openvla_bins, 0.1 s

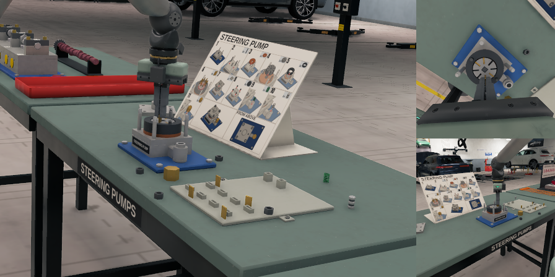R -114 -64 1624, -7 96 25, 96 13 -24, 1. Base. Camera 460, 7 -96 -25

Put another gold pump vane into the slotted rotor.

128 130 128 128 128 128 1 128 128 128
